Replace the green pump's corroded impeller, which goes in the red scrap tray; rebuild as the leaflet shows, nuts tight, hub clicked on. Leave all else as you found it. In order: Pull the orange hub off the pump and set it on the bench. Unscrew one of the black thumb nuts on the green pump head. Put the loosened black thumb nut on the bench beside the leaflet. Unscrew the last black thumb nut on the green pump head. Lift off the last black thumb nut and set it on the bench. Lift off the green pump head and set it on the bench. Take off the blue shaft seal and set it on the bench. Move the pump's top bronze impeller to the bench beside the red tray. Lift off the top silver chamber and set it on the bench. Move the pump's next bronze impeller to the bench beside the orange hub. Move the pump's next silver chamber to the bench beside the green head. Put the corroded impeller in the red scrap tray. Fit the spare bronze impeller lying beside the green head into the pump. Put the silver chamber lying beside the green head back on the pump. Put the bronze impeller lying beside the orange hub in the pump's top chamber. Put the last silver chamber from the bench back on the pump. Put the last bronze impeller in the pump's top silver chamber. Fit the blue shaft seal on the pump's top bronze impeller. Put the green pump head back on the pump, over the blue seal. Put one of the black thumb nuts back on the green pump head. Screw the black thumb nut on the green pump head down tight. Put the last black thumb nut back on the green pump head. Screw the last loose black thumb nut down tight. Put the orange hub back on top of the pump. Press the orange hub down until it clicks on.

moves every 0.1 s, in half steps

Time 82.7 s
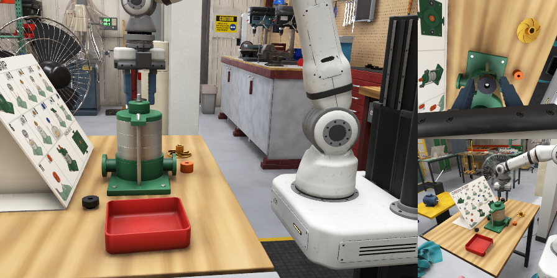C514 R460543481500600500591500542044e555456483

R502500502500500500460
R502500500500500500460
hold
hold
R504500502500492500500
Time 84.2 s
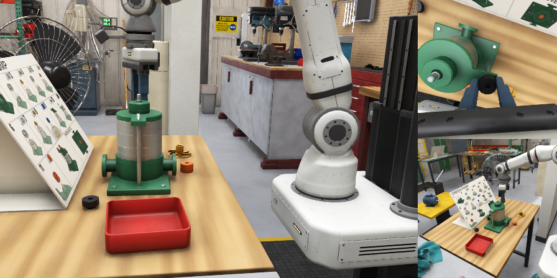C514 R460543481500600500447500585030e555456483

R502500500502382500500
R504500500500382500500
R504500500500382500500
R504500500500382500500
R504500500500384500500
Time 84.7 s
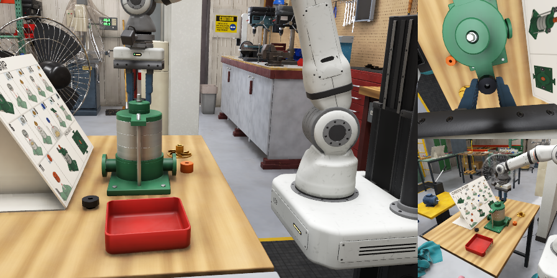C514 R459543481500600500400500500030e555456483

R504500500500384500500
R504500500500382500500
R504500500500382500500
R504500500500382500500
R504500500500390500500
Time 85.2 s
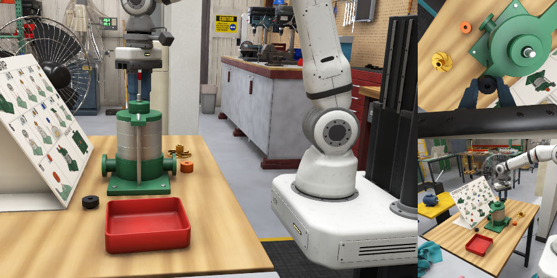C514 R459543481500600500455500411030e555456483

R504500500500428500500
R504500500500470500500
hold
hold
R504500500500500500510
R504500500500500500508
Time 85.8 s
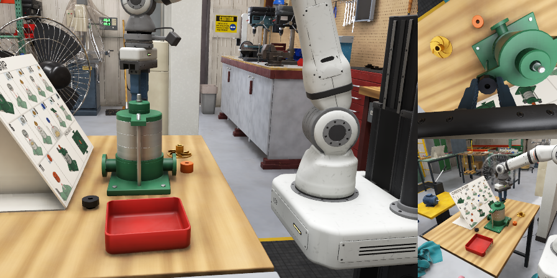C514 R459543481500600500476500403030e555456483

hold
hold
R502500502500508500500
R502500502500546500500
R502502502500588500500
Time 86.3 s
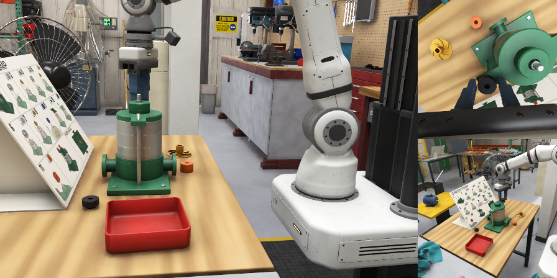C514 R460543481500600500466500406038e555456483

R504502502500614500500
R504500500500620500500
R502500500500620500500
R502500500500620500500
R502502502500618500500
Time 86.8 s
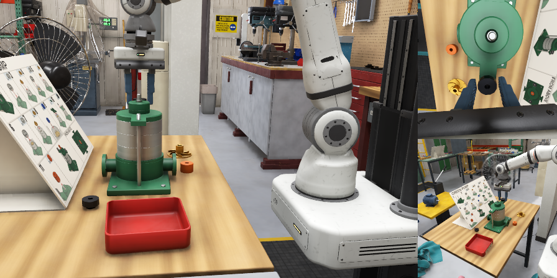C514 R459543481500600500402500478038e555456483

R504500502500620500500
R504500502500620500500
R502500500500620500500
R502500500500618500500
R502500500500618500500
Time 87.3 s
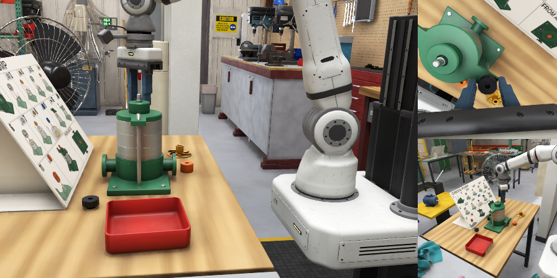C514 R459543481500600500431500572038e555456483

R504500502500620500500
R504500502500620502500
R502500502500620502500
R502500500500618500500
R502502500500620500500
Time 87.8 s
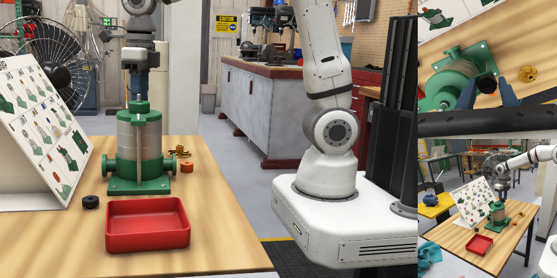C514 R460543481500600500526500596038e555456483

R504502500500620500500
R504500502500620500500
R502500502500618500500
R502500502500618502500
R502500500500620502500
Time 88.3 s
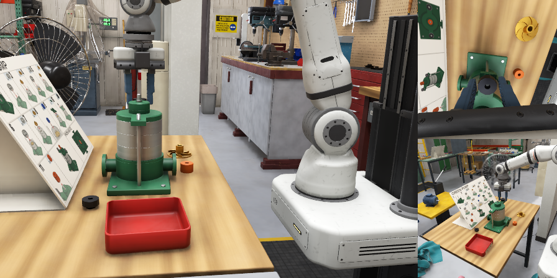C514 R459543481500600500596500527038e555456483

R504500500500620502500
R502502500500620500500
R504500502500618500500
R504500502500620502500
R502500502500620502500
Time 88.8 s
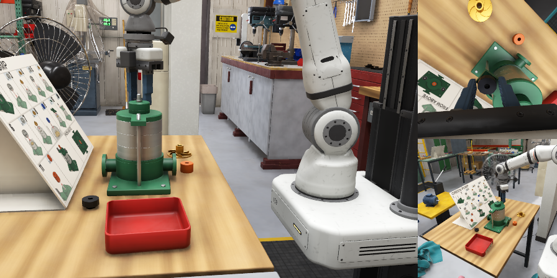C514 R460543481500600500573500432038e555456483

R502500500500612502500
R502500500500574500500
hold
hold
R502500502500500500462
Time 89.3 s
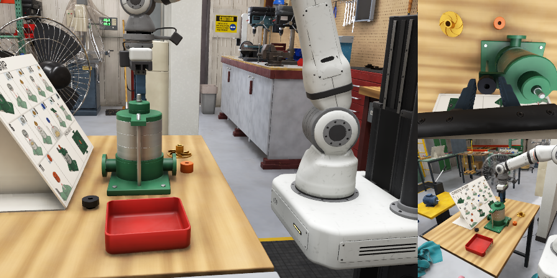C514 R460543481500600500528500404038e555456483

hold
hold
hold
R504502500500492500500
R504502500500454500500
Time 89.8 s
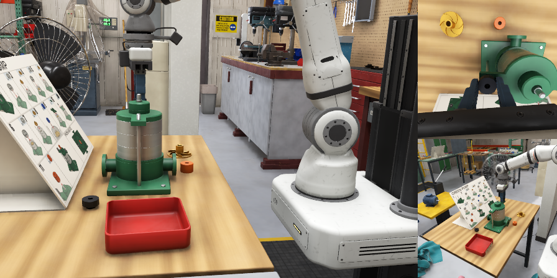C514 R459543481501600500529500404030e554456483

R504502500500412500500
R504502500500386500500
R504502500500380500500
R504502500500380500500
R504502500500380500500
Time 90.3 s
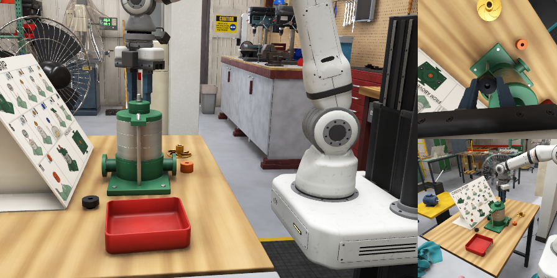C514 R459543481500600501588500453030e555456483

R504502500500380498500
R504502500500380498500
R504502500500380498500
R504502500500380498500
R504502500500380498500
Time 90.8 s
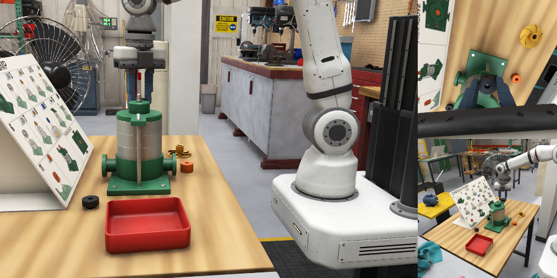C514 R459543481499600500586501552030e555456483

R504502500500380498500
R504502500502380498500
R504502500502380498500
R504502500502380498500
R504502500502382500500
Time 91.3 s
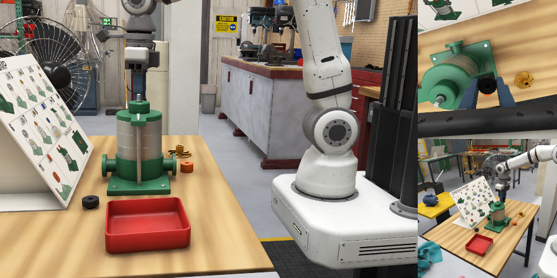C514 R459543481500600500490500599030e555456483

R504502500502382500500
R504502500500380500500
R504502500502380500500
R504502500502380500500
R504502500500380500500
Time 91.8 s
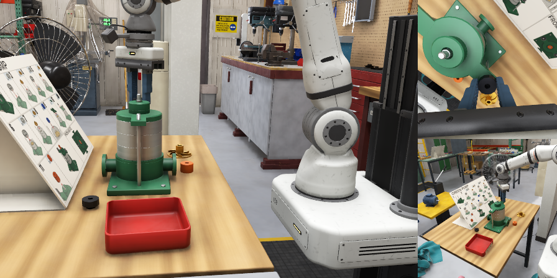C514 R459543481500600500410500543030e555456483

R504502500500380500500
R504502500500380500500
R504502500500380500500
R504502500500380500500
R504502500502380500500
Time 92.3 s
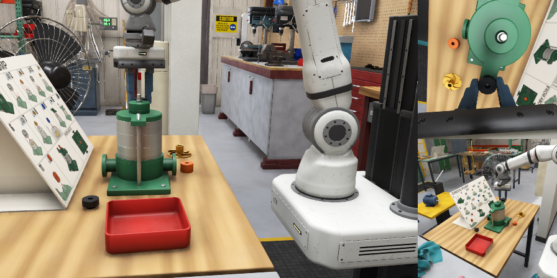C514 R459543481500600500417500444030e555456483

R504502500502380500500
R504502500500388500500
R504502500500426500500
hold
hold
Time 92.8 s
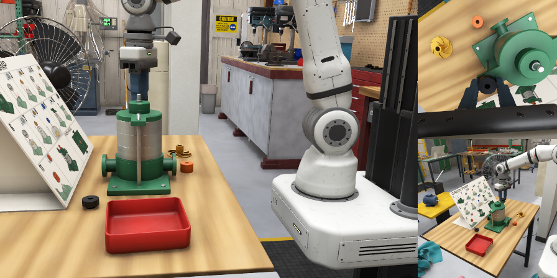C514 R459543481500600500476500403030e555456483

hold
R504502500500500500510
R504502500500500500508
hold
R502500502
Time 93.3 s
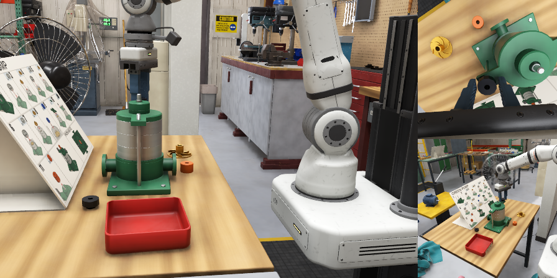C514 R460543481500600500476500403038e555456483

R502500502500526500500
R502500502500570500500
R502500502500604500500
R502500500500616500500
R502500500500618500500
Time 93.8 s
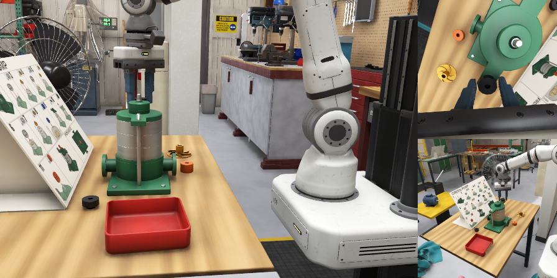C514 R460543481500600500419500441038e555456483

R502500500500620500500
R504500502500620500500
R504500502500620500500
R504500502500620500500
R502500500500620502500
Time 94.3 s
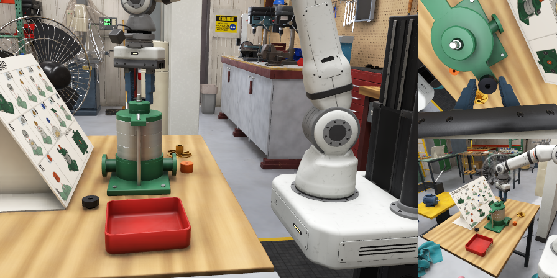C514 R460543481500600500408501539038e555456483

R502500500500618502500
R502500500500618500500
R502502502500620500500
R502502502500620500500
R504500500500620500500
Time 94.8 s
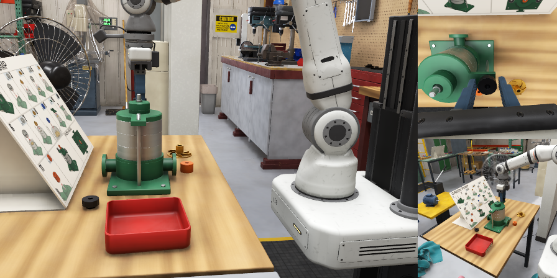C514 R459543481500600500486500599038e555456483

R504500500500620500500
R502500502500620502500
R502500502500618502500
R504500502498618502500
R504502500498618500500
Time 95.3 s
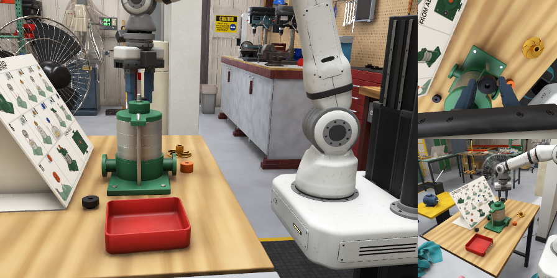C514 R460543481500600500577500563038e555456483

R502502500500620500500
R502500500500620500500
R502500502500620500500
R504500502500620502500
R502500502500620502500
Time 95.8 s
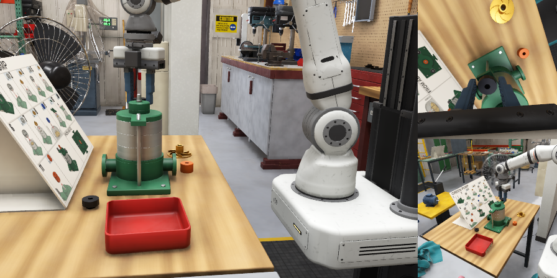C514 R459543481500600500594500466038e555456483

R504500500500618502500
R504500502500618500500
R504500500500620500500
R502500500500596500500
R502500500500552502500
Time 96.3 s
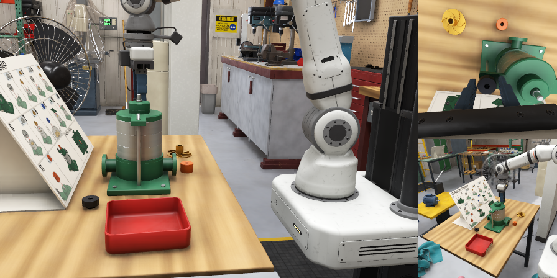C514 R460543481501600500530500405038e555456483

hold
hold
R502500502500498500462
hold
hold
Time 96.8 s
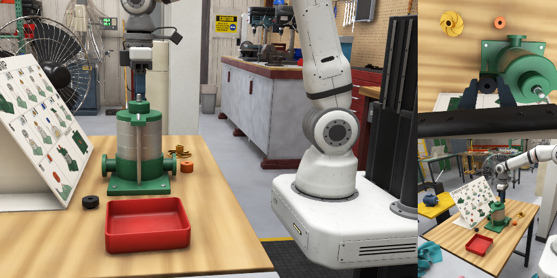C514 R459543481500600501528500404031e555456483

hold
hold
hold
R504502500500476500500
R504502500500432500500
R504502500500396500500
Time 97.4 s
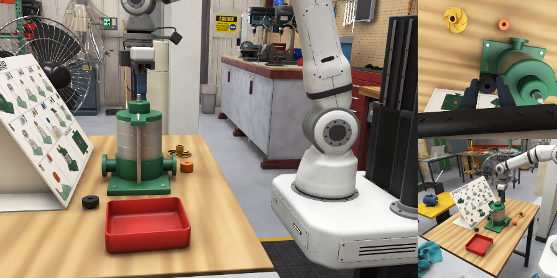C514 R459543481500600500546501411030e555456483

R504502500500382498500
R504502502500382498500
R504502502500382498500
R504502502500380498500
R504502502500380498500
